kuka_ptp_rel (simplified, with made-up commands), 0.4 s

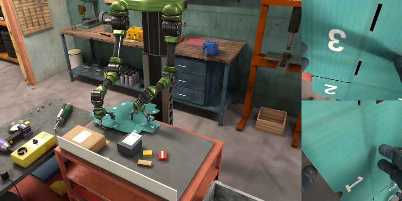R joints -12 29 61 3 -71 -154, 609 -58 867, -36 26 -90, -91 13 40, 73, tips 0 -45 145, 12 45 147, -12 44 147. L joints -3 1 98 38 -90 105, 480 133 865, -1 1 -100, 14 -99 -1, 121, tips 0 70 145, 12 -68 147, -12 -68 146. Torso joints 706. Base. Camera 1819 942 1968, -76 -40 -52, -45 89 -4

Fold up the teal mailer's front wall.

R: PTP_REL {A1 0.03, A2 0.25, A3 -0.50, A4 0.03, A5 0.18, A6 -0.04}
R: GRIP(72.6)
L: PTP_REL {A1 -0.70, A2 0.37, A3 -3.58, A4 -1.23, A5 2.54, A6 -1.34}
L: GRIP(120.8)
